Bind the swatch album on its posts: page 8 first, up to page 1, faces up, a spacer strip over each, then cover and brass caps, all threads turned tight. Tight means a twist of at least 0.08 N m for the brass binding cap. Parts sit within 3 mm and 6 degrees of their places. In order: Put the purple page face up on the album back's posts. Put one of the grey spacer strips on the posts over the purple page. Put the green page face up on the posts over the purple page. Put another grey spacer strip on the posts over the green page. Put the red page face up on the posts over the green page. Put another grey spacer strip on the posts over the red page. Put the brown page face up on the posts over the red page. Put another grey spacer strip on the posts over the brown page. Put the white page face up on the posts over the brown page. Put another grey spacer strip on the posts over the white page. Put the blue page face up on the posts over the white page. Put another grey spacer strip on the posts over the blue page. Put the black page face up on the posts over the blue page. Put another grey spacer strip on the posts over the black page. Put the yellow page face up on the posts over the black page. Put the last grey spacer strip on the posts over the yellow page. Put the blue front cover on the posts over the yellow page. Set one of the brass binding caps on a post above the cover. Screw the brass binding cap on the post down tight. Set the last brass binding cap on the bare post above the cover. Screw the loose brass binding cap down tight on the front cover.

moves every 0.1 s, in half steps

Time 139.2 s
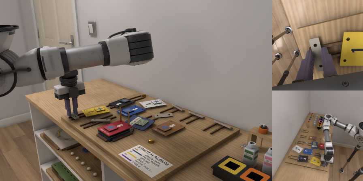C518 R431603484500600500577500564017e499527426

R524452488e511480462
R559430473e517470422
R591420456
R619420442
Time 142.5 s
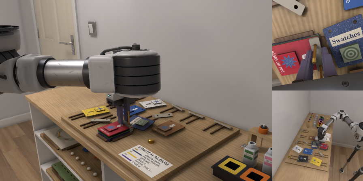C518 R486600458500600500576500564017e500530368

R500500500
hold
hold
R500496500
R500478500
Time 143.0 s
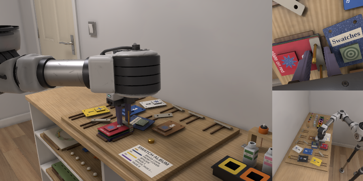C518 R486600458500600500577500564026e500530368

R500452500
R502414500
R508390498500500500524
R530412495
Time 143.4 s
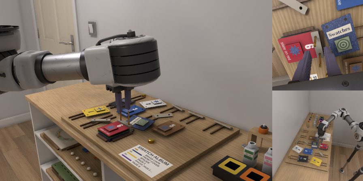C518 R487585458500600500577500564026e499522367

R558460491
R596512488
R622546484
R628570480
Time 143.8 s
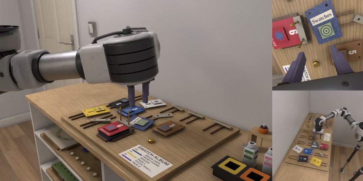C518 R504583455499600500577501564050e498523364

R616576482500498498500
R582562488
R546538495
R518516498
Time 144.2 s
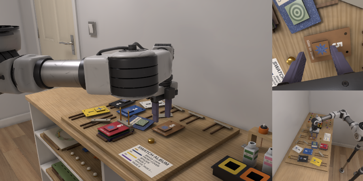C518 R521595452500600500576501565050e499530364

hold
hold
R500500500
hold
R502506498
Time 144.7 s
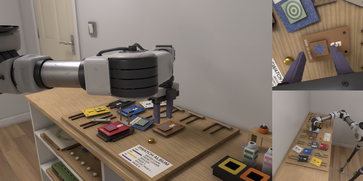C518 R522596452500600500576500565050e499530364

R506518498500502500500
R508528498
R506532498
R504528498e500522498
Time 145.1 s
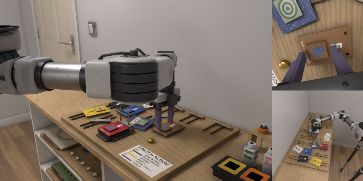C518 R523601452500600500577500564050e499532364

R502522498
R502514500500500500460
R502506500500500500460
R500502500500500500460
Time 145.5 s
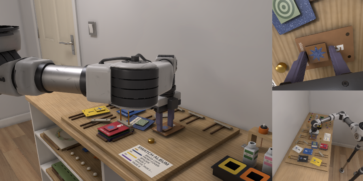C518 R524604452500600500577500564038e499535364

R500500500500500500460
R500500500500500500490
R500500500500500500490
R500488500500500500490
R498468500
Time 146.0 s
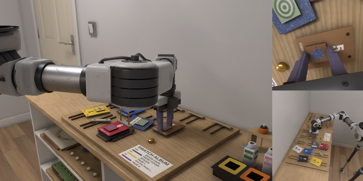C518 R524602452500600500577500564037e499535364

R484430498
R458392495
R426386493
R394416488
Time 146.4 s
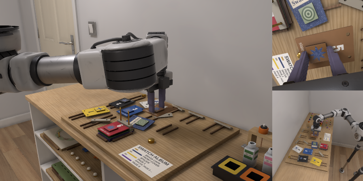C518 R513583451501600500576499564037e497525362

R372456486
R364484485500502502500
R366502485
R376514486
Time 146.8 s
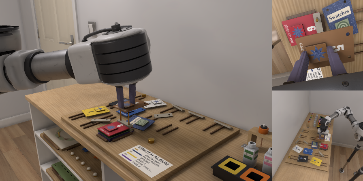C518 R487580448501600500577499564037e494520357

R402522488
R438524493
R470520499
R488510500
